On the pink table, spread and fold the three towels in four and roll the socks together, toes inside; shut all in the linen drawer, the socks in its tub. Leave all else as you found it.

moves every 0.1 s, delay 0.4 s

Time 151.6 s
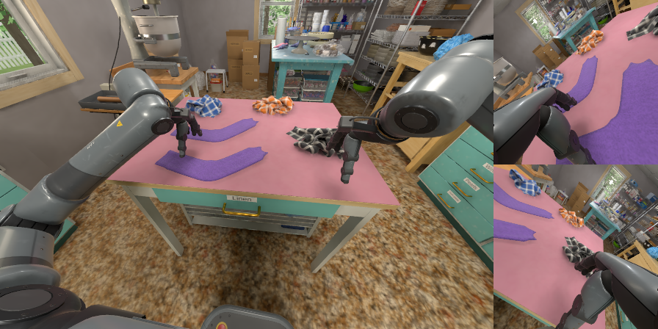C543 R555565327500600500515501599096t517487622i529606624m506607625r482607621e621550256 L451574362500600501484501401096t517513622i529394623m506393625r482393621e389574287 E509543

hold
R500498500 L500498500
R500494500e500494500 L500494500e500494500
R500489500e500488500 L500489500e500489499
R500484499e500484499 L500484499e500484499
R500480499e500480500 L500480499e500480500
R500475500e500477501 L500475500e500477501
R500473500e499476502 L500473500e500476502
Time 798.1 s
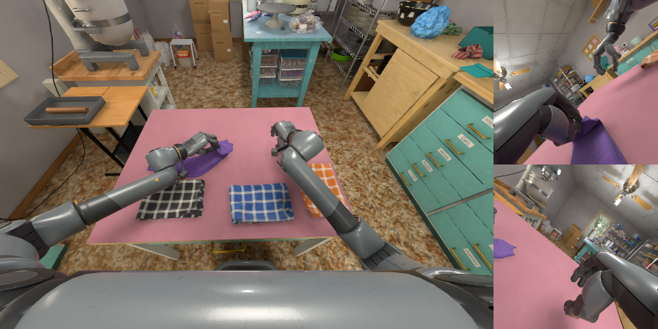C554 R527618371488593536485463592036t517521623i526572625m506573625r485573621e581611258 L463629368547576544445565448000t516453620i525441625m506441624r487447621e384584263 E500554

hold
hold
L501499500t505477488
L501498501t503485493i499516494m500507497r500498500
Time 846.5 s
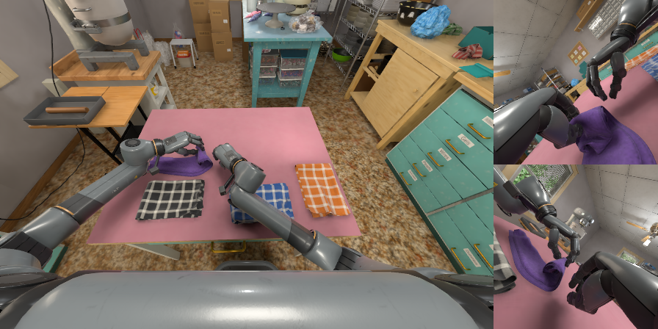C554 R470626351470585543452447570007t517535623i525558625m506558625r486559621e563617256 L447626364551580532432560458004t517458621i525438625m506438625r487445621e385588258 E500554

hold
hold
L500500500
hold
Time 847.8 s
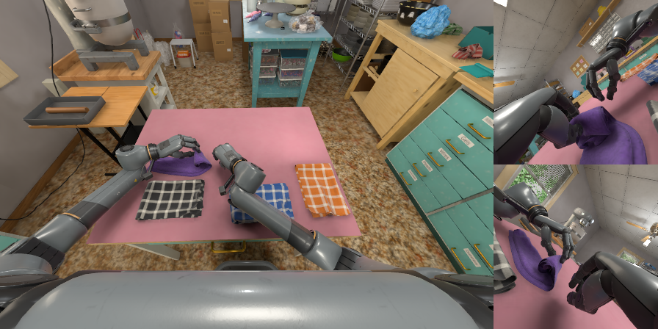C554 R470626351470585543452447570007t517535623i525558625m506558625r486559621e563617256 L443627362560574531434568467004t517458621i525438625m506438625r487445621e387592258 E500554

L494505497501505499500
L495505498500505500500
L496504499500504500500
L497504499500503500500
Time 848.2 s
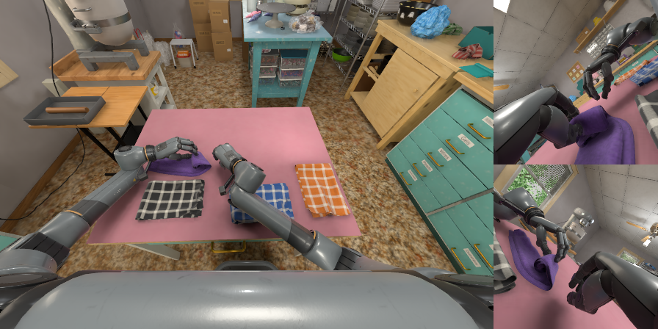C554 R470626351470585543452447570007t517535623i525558625m506558625r486559621e563617256 L440629360564572526434570473004t517458621i525438625m506438625r487445621e389592260 E500554

L498502499500502500500
L499501499
hold
hold
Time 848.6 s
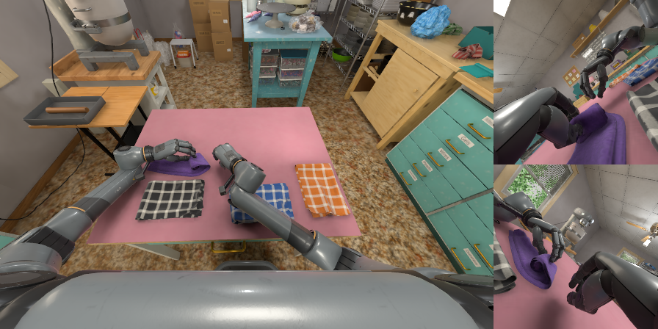C554 R470626351470585543452447570007t517535623i525558625m506558625r486559621e563617256 L438631359566572523432570477004t518458621i525438625m506438625r487445621e390592263 E500554

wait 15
L501500500500501499500
L501500500500503499500
L502499500500504499500
L503499499500504499500
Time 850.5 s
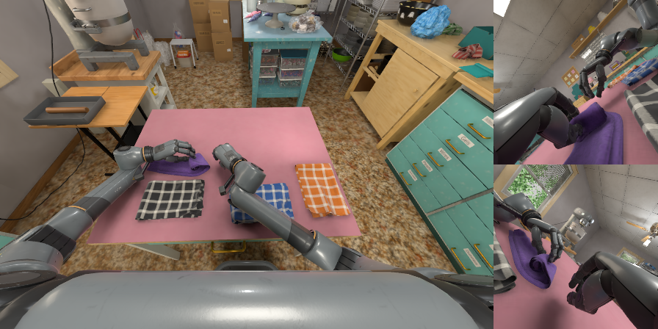C554 R470626351470585543452447570007t517535623i525558625m506558625r486559621e563617256 L438632359566572522432570477004t518458621i525438625m506438625r487445621e390591264 E500554

L503499499500505499500
L503499499501506498500
L504500500501506498500
L504500499500506499500
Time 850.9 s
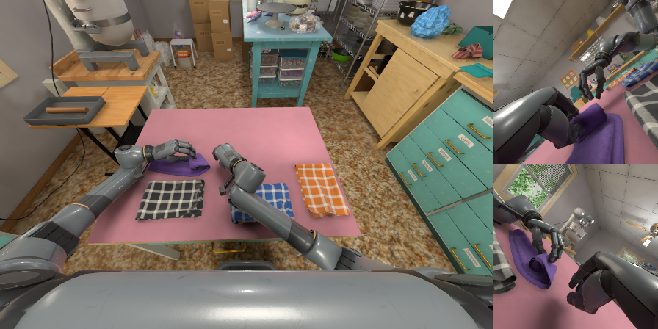C554 R470626351470585543452447570007t517535623i525558625m506558625r486559621e563617256 L439631359569570519432571481004t518458621i525438625m506438625r487445621e391591266 E500554

L503499499500505499500
L503500499500504499500
L502500500500504499500
hold
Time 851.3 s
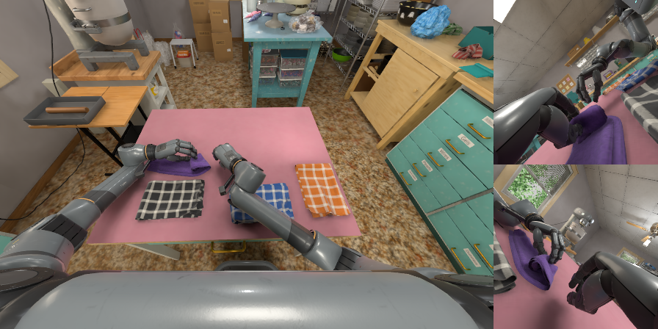C554 R470626351470585543452447570007t517535623i525558625m506558625r486559621e563617256 L441631358572569513433573487003t518458621i525438625m506438625r487445621e393591271 E500554

L501500500
hold
hold
hold
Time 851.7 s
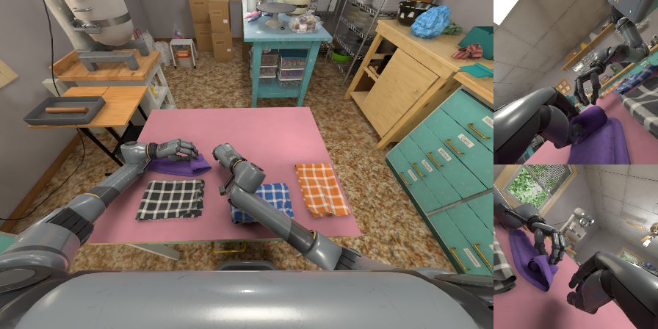C554 R470626351470585543452447570007t517535623i525558625m506558625r486559621e563617256 L441631358573568509433574491003t518458621i525438625m506438625r487445621e395591274 E500554

R498499499500501500500e499499501
R496498497501502500500e499499502
R493497495501502500500e496500501
R491497494500503500500e494501501
R489497493500504500500e493500503 L500499500
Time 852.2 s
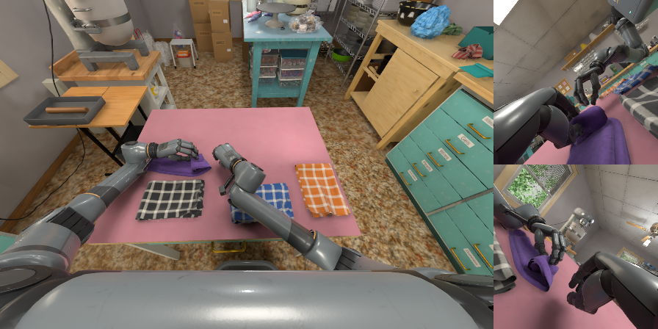C554 R470626351470585543452447570007t517535623i525558625m506558625r486559621e562617256 L442631358573568509433574491003t518458621i525438625m506438625r487445621e395591274 E500554

R488498493500505499500e494499505
R487498493500505500500e494498508
R486498493500504500500e495498509
R487499494500505500500e494498510
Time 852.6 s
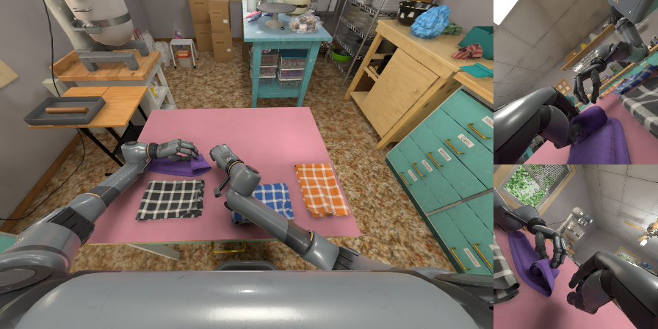C554 R467625349472585545455447572007t517535623i525558625m506558625r486559621e560617257 L442631358573568509433574491003t518458621i525438625m506438625r487445621e395591274 E500554

R487499495500505500500e493497512
R486500495500505500500e493496513
R486501495500505500500e491496513
R486503496500505500500e487498507
